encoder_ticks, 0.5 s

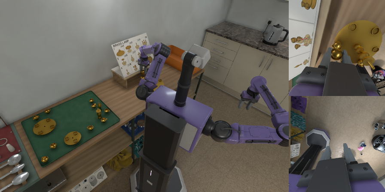R joints 118 68 79 109 -31 -125 61, 456 -308 1029, 0 0 -100, 42 -91 0, 42. L joints 138 1 -50 94 55 -72 -38, 440 531 966, -1 0 -100, 4 -100 0, 36. Torso joints 697. Base. Camera -620 -223 1832, 61 42 -67, 59 -80 4
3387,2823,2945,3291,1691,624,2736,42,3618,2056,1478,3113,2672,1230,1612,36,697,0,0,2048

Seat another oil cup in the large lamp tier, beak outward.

3387,2824,2945,3292,1692,624,2736,42,3517,2051,1568,2980,2692,1226,1693,26,697,0,0,2048
